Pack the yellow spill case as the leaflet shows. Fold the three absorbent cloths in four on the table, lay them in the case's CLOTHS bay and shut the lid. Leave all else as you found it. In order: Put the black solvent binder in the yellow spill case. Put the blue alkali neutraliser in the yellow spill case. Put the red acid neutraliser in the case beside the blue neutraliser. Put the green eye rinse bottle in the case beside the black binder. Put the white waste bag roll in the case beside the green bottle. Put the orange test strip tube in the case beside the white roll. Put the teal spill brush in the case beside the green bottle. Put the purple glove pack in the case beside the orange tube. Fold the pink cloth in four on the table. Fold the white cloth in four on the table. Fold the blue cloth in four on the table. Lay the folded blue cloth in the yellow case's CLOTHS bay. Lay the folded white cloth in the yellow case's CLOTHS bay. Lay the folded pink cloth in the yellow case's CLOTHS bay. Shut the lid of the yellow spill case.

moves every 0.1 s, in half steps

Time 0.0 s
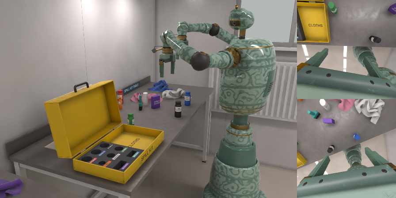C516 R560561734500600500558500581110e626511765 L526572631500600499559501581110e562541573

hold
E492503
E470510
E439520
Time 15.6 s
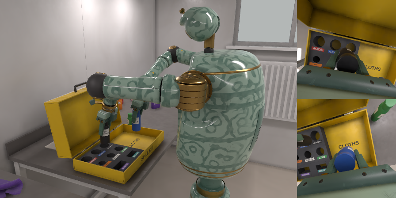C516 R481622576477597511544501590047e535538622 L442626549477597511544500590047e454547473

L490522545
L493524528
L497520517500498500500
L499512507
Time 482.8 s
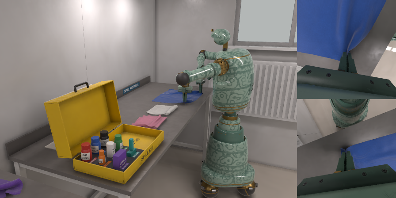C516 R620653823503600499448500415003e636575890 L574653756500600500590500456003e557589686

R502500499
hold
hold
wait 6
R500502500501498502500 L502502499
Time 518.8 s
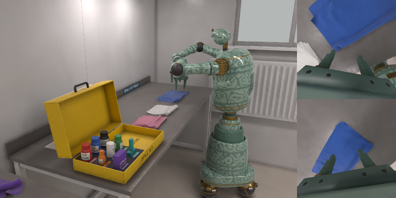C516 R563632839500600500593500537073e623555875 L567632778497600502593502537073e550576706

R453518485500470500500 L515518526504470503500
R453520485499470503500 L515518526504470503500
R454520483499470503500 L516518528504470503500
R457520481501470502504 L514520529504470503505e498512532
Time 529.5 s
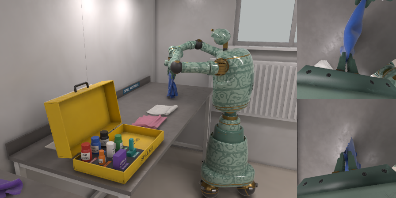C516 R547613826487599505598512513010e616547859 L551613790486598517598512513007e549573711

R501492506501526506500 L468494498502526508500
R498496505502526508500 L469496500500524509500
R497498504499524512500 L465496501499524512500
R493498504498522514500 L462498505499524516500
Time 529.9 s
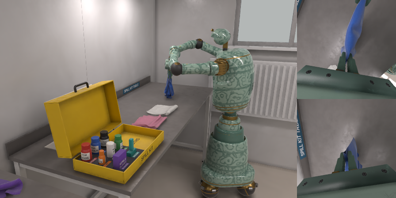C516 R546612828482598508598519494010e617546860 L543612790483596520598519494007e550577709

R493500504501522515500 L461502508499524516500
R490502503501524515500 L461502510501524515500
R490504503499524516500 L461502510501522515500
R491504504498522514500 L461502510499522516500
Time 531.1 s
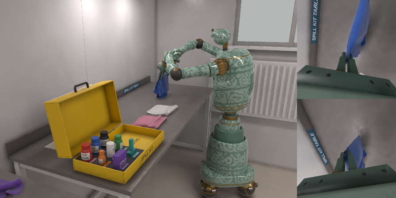C516 R541613829463591518582541460010e618546862 L524613796469591529582541460007e550586712

hold
hold
hold
hold
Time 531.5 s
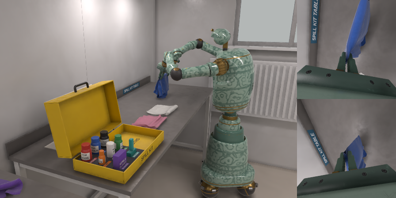C516 R541613829463591518582541460010e618546861 L524613796469591529582541460007e550586711

hold
hold
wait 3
L500498500498500501508
hold
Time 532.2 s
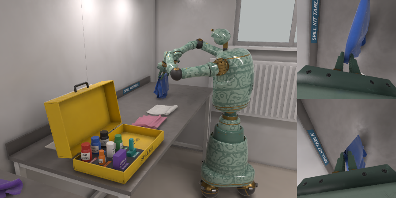C516 R541613829463591518582541460010e618546861 L524613796469591528582541460015e550586712

L502500499
hold
hold
hold
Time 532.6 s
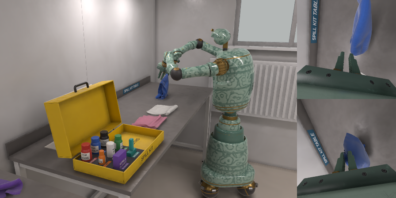C516 R541613829463591518582541460010e618546861 L524613795469591528582541460015e550586712

L500498500500500500515
hold
hold
hold
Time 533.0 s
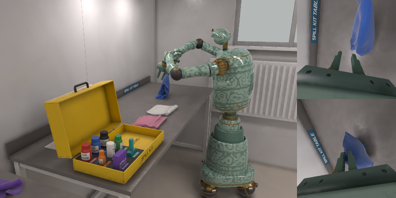C516 R541613829463591518582541460010e618546861 L524613795469591528582541460030e550586712

hold
hold
hold
R500494500 L505488491502500499503
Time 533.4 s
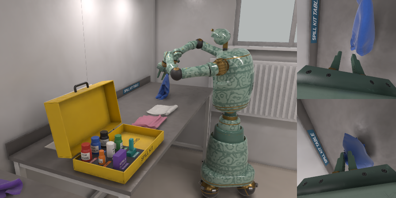C516 R541613829463591518582541460010e618546861 L524613795469591528582541460031e550586712

R500490500 L506474481502500499507e500494487
R502484499 L507462472
R502480499 L511458468500500500505
R498468501 L516466461498500496500
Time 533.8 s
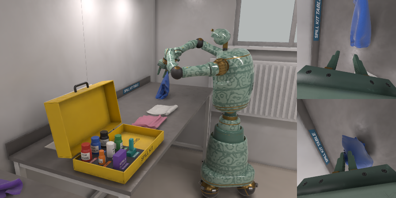C516 R541610830463591518582541460010e618544861 L526605789469591529582541460042e550583707

R496458502501500502500 L523478455495500494505
R495446503503500505500 L527496451489500492500
R491436504504500507500 L534510446485498487505
R489432505503500505500 L535516445484498486500
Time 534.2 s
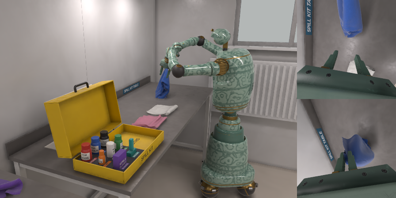C516 R539598830460590519580544461010e620539860 L532605778475595521585531458052e551578700

R489432505503500505500 L536518447484498486505
R489430505503500505500 L536518447484498486500
R489428505504500507500 L535518449484498486503
R488432503504502507500 L532518456488498488500
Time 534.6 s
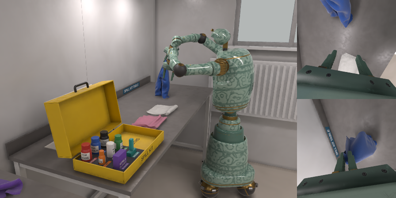C516 R536583832456587521578549461010e623534857 L539609767484598510588519457060e553575693

R485432505504500507500 L529518464490498489500
R483430506504500509500 L525516470491500491500
R481432507505500511500 L522512476495500494503
R481432507505500511500 L518512482497500495500
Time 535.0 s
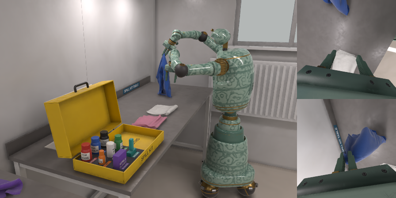C516 R532568833451584524575555463010e624529853 L544612761490599506589512456063e555575688

R480432505505500511500 L516514483497500495500
R482440504504500509500 L515512486497500495500
R487452504504500507500 L513508489498500496500
R491462504503500505500 L509506491498500496500
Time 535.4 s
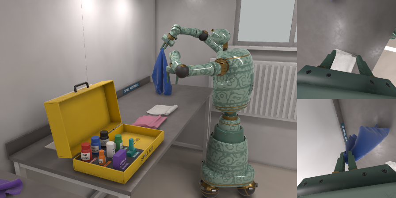C516 R529556834446580526572560465010e624527848 L547615758493600504589508456063e556576686

R495472503503500505500 L508504494
R496484502
L502500499
hold
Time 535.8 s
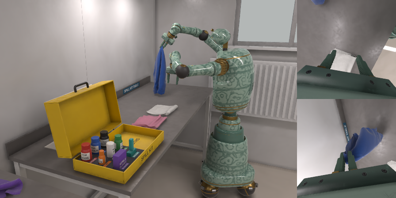C516 R528554835445579527571562465010e624526846 L548616758494600504590507456063e556576685

hold
hold
hold
hold
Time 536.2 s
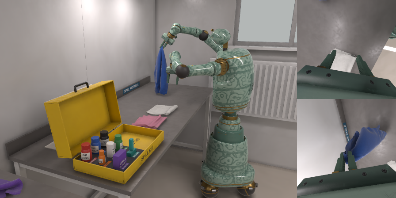C516 R528554835445579527571562465010e624526846 L548616758494600504590507456063e556576685

hold
hold
hold
hold
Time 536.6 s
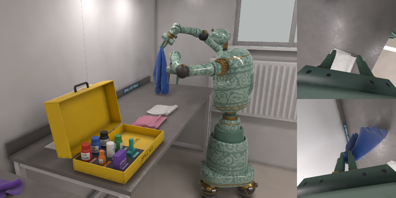C516 R528554835445579527571562465010e624526846 L548616758494600504590507456063e556576685

hold
hold
hold
hold
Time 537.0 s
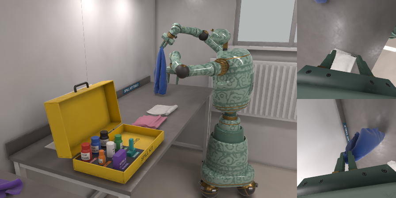C516 R528554835445579527571562465010e624526846 L548616758494600504590507456063e556576685

hold
hold
hold
hold
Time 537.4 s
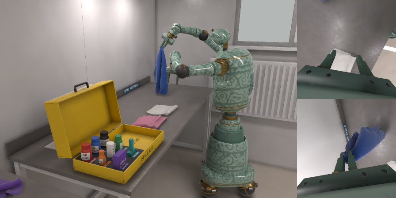C516 R528554835445579527571562465010e624526846 L548616758494600504590507456063e556576685

hold
hold
hold
hold
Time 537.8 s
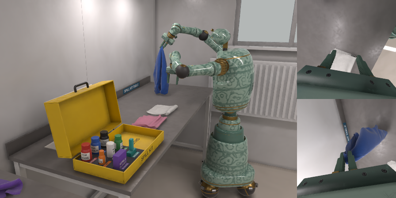C516 R528554835445579527571562465010e624526846 L548616758494600504590507456063e556576685

hold
hold
hold
hold
